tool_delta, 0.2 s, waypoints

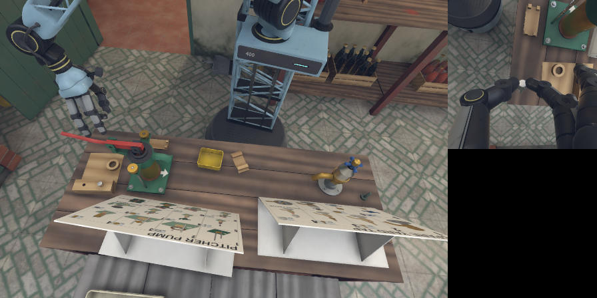R -401 630 520, 30 94 -13, -1 -13 -99, 9, tips 0 -17 175, 30 95 177, 0 15 177, -30 94 176. Base. Camera 780, 4 86 51, 100 -5 0

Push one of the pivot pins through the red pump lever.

R544488500503484467491t500518492i500500500m500470485r500500500 B500500500
